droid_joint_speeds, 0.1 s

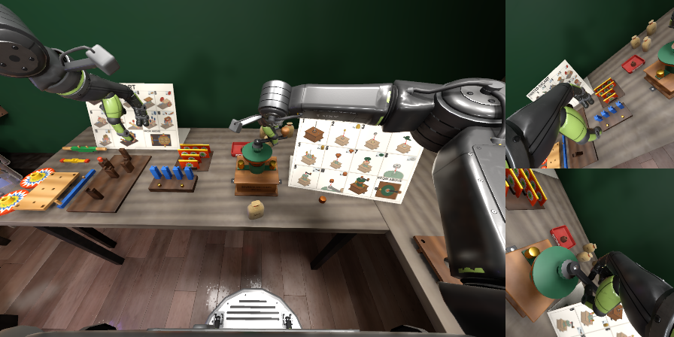R joints 106 21 -102 93 -117 76 -126, 568 -63 204, 9 -32 -94, 96 29 -1, 3, tips 17 33 107, 19 57 108, 6 45 62, -10 43 56, -22 42 50. L joints 120 68 -91 114 84 -84 46, 459 294 321, 0 0 -100, -100 2 0, 48, tips 15 -15 124, 24 -78 125, 7 -78 125, -10 -40 66, -21 -39 60. Torso joints 368. Base. Head 0 47. Camera 103 2 557, 69 0 -73, 0 -100 0

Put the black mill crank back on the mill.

[-0.04, -0.03, -0.02, -0.02, -0.04, -0.02, 0.03, 1.00, 0.000, 0.000, 0.000, 0.000, 0.000, 0.000, 0.000, 0.000, 0.000, 0.000, 0.000, 0.000, 0.000, 0.000, 0.000, 0.00, -0.03, 0.01, -0.02, 0.00, -0.01, 0.01, 0.50, 0.000, 0.000, 0.000, 0.000, 0.000, 0.000, 0.000, 0.000, 0.000, 0.000, 0.000, 0.000, 0.000, 0.000, 0.000, 0.000, 0.000, 0.000, 0.00, 0.00, 0.00]
